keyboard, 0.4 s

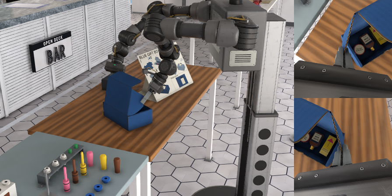R -209 761 2028, -26 80 -54, -96 -14 25, 2. L -25 760 1785, -58 81 -8, 7 15 99, 2. Base. Camera 924, 0 39 92, 100 1 0

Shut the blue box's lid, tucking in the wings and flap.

R> d9 f1 s9 k1 e7 l1 x2 L> a8 s10 i1 q2 j1 x2
